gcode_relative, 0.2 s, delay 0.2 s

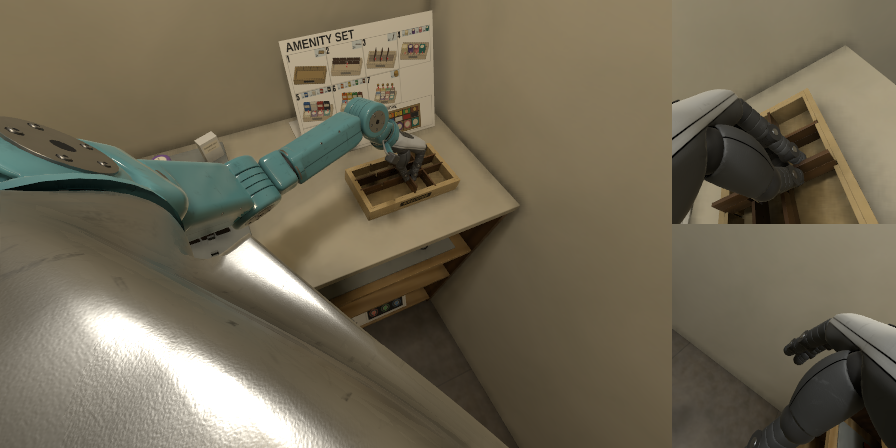R 139 -320 732, 0 0 -100, 88 -48 0, 96, tips 15 -12 123, 21 106 124, 4 106 125. L 578 219 914, -2 -22 -98, -95 31 -5, 0, tips 15 -39 124, 25 -51 126, 6 -55 125. Base. Head 40 58. Camera 86 44 1470, 40 34 -85, 65 -76 0

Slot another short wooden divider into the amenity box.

T2 G91 G1 X-0.4 Y-0.1 Z-4.5 A0.1 B-0.1 C0.1 S0.0
